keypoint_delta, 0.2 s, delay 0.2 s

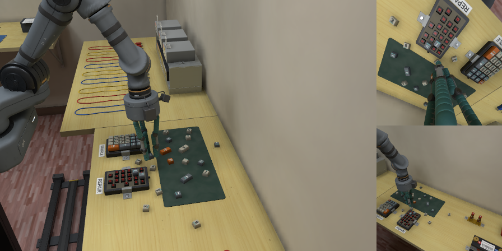R -126 631 818, 7 99 -9, -100 8 5, 20. Base. Camera 687, 0 54 84, 100 1 0

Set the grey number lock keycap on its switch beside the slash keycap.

R459504470486499480499499499 B500500500
